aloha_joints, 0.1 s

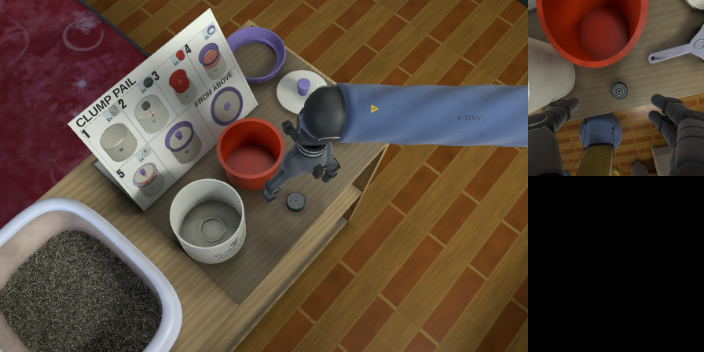R joints 131 51 -130 109 -72 23 -115, 722 -369 136, 2 8 -100, -20 -98 -8, 120, tips 0 -74 177, 15 68 178, -15 68 178. Torso joints 532. Base. Camera 444 -28 1173, 30 -26 -92, -65 -76 0
[2.294, 0.883, -2.264, 1.902, -1.257, 0.403, -2.000, 0.79, 0.000, -0.074, 0.177, 0.015, 0.068, 0.178, -0.015, 0.068, 0.178, 0.532, 0.000, 0.000, 0.000]

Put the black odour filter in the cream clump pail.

[2.285, 0.890, -2.264, 1.909, -1.246, 0.388, -1.996, 0.68, 0.000, -0.067, 0.177, 0.015, 0.057, 0.178, -0.015, 0.057, 0.178, 0.532, 0.000, 0.000, 0.000]
